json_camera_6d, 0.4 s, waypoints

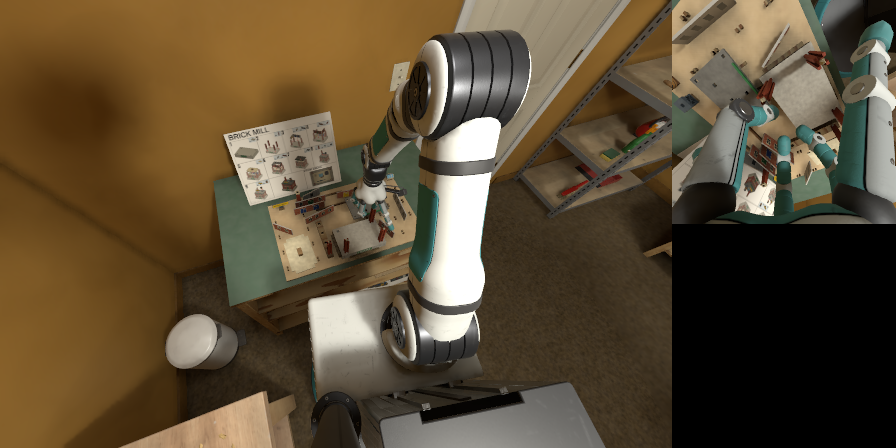R 112 -57 906, 1 50 86, -93 32 -18, 32, tips 0 -24 147, 107 -35 134, 14 19 146, -14 19 147, -107 -35 135. Base. Camera 920, 0 -51 -86
{"arm": {"position": [0.112, -0.057, 0.906], "rotation": [0.371, 0.800, -0.471, -0.928, 0.325, -0.180], "gripper": 0.032, "thumb": [0.000, -0.024, 0.147], "index": [0.107, -0.035, 0.134], "middle": [0.014, 0.019, 0.146], "ring": [-0.014, 0.019, 0.147], "little": [-0.107, -0.035, 0.135]}, "base": [0.000, 0.000, 0.000]}

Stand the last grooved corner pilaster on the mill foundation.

{"arm": {"position": [-0.017, 0.041, 0.870], "rotation": [0.334, 0.811, -0.480, -0.942, 0.288, -0.169], "gripper": 0.033, "thumb": [0.000, -0.024, 0.147], "index": [0.110, -0.036, 0.131], "middle": [0.014, 0.019, 0.146], "ring": [-0.015, 0.020, 0.147], "little": [-0.110, -0.036, 0.132]}, "base": [0.000, 0.000, 0.000]}
